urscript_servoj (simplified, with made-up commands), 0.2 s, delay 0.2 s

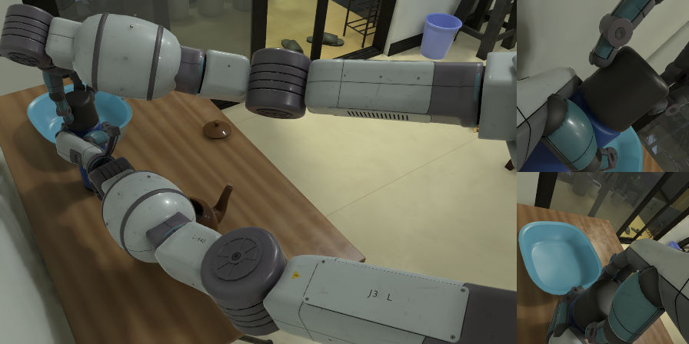R joints 105 12 -41 41 7 -109 91, 998 -307 948, 1 2 -100, 6 -100 -2, 65, tips 22 18 153, 34 103 155, 9 104 155. L joints 99 -10 -88 29 80 5 75, 1011 -352 850, 20 -95 -24, -98 -20 -1, 27, tips 21 -23 152, 29 -77 152, 6 -63 153. Torso joints 385. Camera 454 429 1549, 12 -71 -69, -98 -20 4
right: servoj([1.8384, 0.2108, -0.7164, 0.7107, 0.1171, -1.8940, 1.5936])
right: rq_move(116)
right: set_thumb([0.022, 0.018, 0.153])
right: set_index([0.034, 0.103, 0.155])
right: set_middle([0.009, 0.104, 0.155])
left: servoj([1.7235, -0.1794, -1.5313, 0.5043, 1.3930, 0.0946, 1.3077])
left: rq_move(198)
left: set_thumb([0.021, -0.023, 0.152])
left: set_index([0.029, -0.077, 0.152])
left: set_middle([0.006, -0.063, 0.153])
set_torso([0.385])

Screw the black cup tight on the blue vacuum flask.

right: servoj([1.8252, 0.2324, -0.7292, 0.7595, 0.1210, -1.8917, 1.5402])
right: rq_move(111)
right: set_thumb([0.022, 0.016, 0.153])
right: set_index([0.034, 0.104, 0.155])
left: servoj([1.6386, -0.1615, -1.2496, 0.5678, 1.3719, 0.0008, 1.0391])
left: rq_move(229)
left: set_thumb([0.023, -0.046, 0.149])
left: set_index([0.030, -0.068, 0.150])
left: set_middle([0.007, -0.053, 0.148])
